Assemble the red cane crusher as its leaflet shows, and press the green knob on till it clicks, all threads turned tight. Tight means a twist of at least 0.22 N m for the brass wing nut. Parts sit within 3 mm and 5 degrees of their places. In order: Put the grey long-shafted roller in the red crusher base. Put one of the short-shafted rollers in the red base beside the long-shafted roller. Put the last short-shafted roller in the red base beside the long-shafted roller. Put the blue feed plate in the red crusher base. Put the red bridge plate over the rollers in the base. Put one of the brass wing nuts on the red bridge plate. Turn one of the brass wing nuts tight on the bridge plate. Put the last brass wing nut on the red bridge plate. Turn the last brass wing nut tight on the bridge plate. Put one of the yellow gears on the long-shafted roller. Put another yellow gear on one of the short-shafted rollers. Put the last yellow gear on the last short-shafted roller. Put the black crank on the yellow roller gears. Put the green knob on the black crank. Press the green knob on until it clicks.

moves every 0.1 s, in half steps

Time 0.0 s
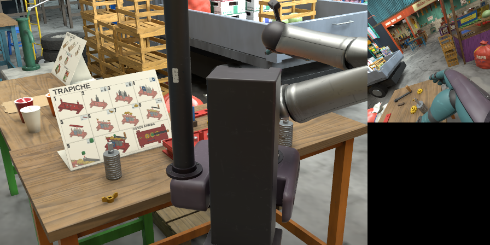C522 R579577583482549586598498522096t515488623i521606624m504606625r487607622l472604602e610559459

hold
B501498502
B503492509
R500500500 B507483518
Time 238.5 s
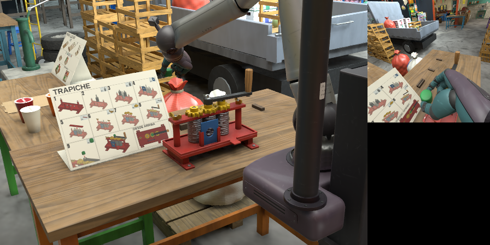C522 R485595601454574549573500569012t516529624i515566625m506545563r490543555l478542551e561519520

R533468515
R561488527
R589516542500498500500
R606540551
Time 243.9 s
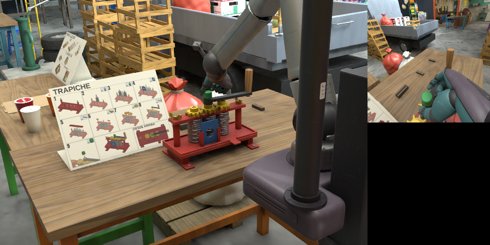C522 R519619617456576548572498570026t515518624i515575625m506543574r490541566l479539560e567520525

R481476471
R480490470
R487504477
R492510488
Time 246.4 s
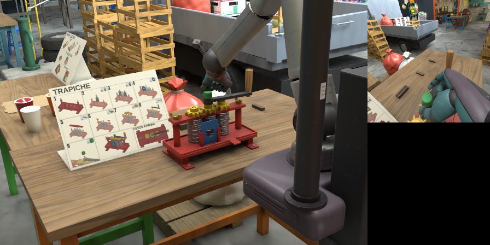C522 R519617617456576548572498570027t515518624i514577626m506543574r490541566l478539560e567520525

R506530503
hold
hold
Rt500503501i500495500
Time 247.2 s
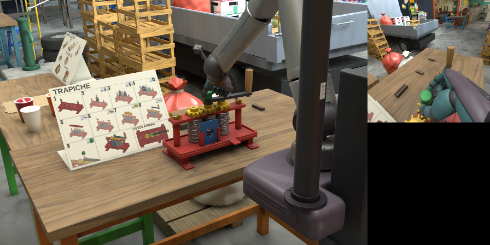C522 R519621618456576548572498570018t515523625i515569626m506543574r490541566l478539560e566521528

Rt500505500i500494500
Ri500499499
Rt501507498i501491497l500500499
Rt501515496i502484495m500500497r500500497l501501498
Rt502521494i503478493l501501497
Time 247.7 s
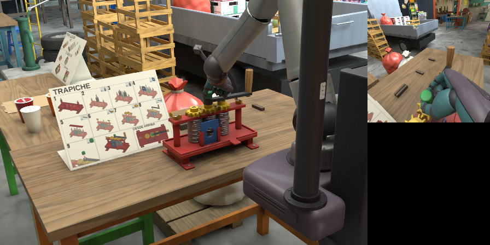C522 R519622618456576548572498570012t515527624i515566625m506543572r490541564l479539558e565521528

Rm500500497r500500497
Rm500500497r500500497l500500498
Rt502519494m500500497l500500498
Rm500500497r500500497l500500498
Rm500500497l501501498
Rm500500497r500501497l500501498
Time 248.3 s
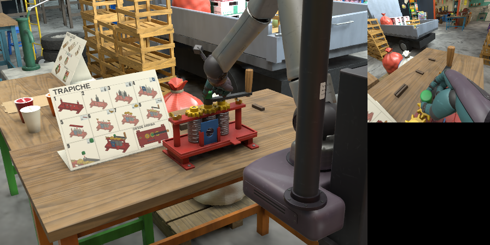C522 R519622618456576548572498570011t515528624i515565625m507544566r490541559l479540553e565521528

hold
Rm500500497r500501498l500500498
hold
R503496497
Rm500501499r499501499l500501499
hold
R502496496
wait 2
R503494497
hold
R503492497
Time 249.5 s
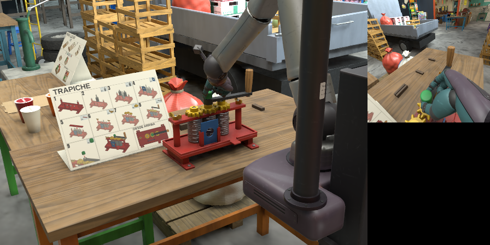C522 R519622618456576547572498570012t514528624i515566625m507545563r490542556l478542551e566521528

hold
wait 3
R503496497t503517495i503481494
Rt501508498i501491498
Rt500499500i500501500
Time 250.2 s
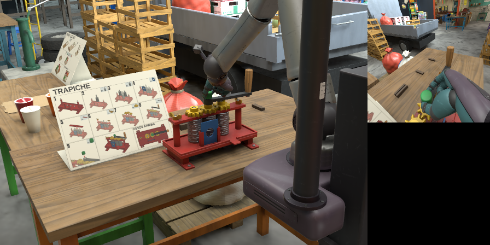C522 R519621618456576547572498570012t514528624i515566626m507545563r490542556l478542551e566521527

Rt500497500i500502500
Rt500496500i500504500
Rt501491500i501508500m500499504r500498502l500499502
Rt501493500m500499506r500498506l501498505
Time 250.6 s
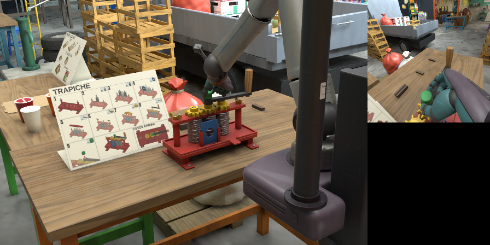C522 R519621618456576548572498570018t514524624i515570626m507545563r490542556l478541551e566521527

Ri500504499m500500507l500499504
Rm500500506
Rm500500505r500500502l500500502
R501502499r500500502
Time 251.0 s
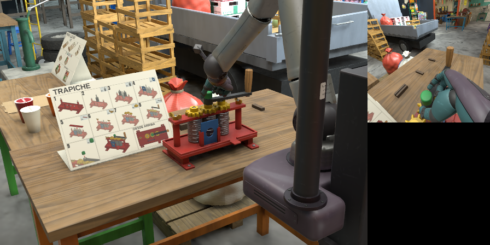C522 R519621618456576548572498570026t514518624i515576625m507544571r490540562l478540556e566521527

Rr500500502
Rm500500501r500500502l501500502
Rr500500502
Rr500500502
Rl500500501
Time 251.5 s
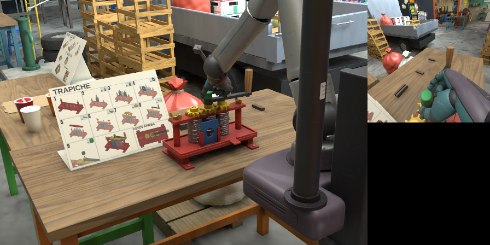C522 R519621618456576548572498570026t514518624i515576625m507543574r490540565l479540559e565521528

Rl500499501
R501484499
R503456497
R507422493
R516394485
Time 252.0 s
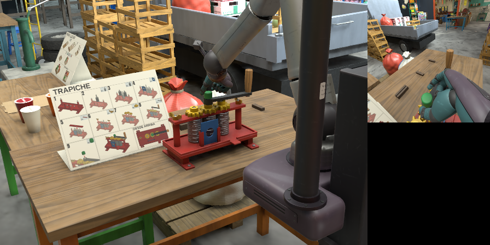C522 R519616618456576548572498570026t514518624i515576625m507543574r490540566l478539560e567519524

R525392477
R529406473
R523436475
R516464485
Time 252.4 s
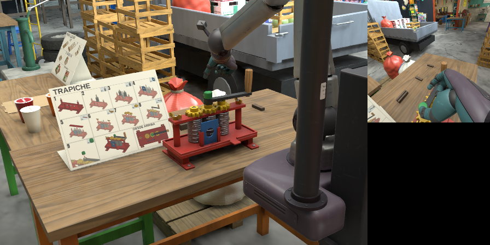C522 R523602614456576548572498570026t514518624i515576625m507543574r490540566l478539560e574515511

hold
hold
hold
hold
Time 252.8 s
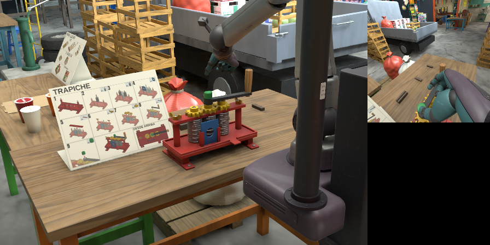C522 R524599613456576548572498570026t514518624i515576625m507543574r490540566l478539560e575514509

hold
hold
hold
hold
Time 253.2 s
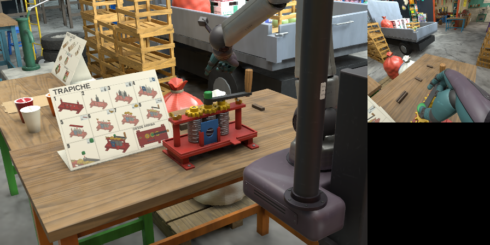C522 R524599613456576548572498570026t514518624i515576625m507543574r490540566l478539560e575514509

hold
hold
hold
hold
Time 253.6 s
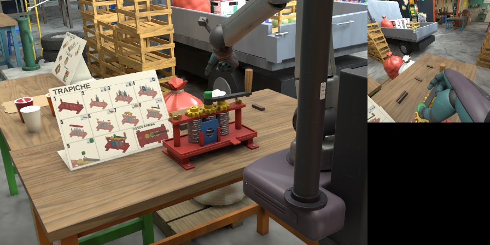C522 R524599613456576548572498570026t514518624i515576625m507543574r490540566l478539560e575514509

done
